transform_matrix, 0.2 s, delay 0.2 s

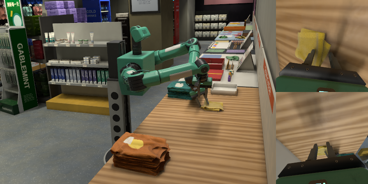R 595 -379 184, 1 35 -93, -100 1 -1, 30. L 575 -99 26, 43 0 -90, -90 1 -43, 50. Base. Camera 765 -2019 727, -32 90 -30, 95 32 -5
right matrix: -0.007 -1.000 0.009 0.595 -0.935 0.010 0.355 -0.379 -0.355 -0.006 -0.935 0.184; gripper: 0.030
left matrix: -0.010 -0.901 0.433 0.575 -1.000 0.011 0.001 -0.099 -0.006 -0.433 -0.901 0.026; gripper: 0.050
base: 0.000 0.000 0.000

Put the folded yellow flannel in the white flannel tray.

right matrix: -0.007 -1.000 0.009 0.595 -0.935 0.010 0.355 -0.379 -0.355 -0.005 -0.935 0.184
left matrix: -0.005 -0.899 0.437 0.575 -1.000 0.007 0.004 -0.099 -0.007 -0.437 -0.899 0.023; gripper: 0.036
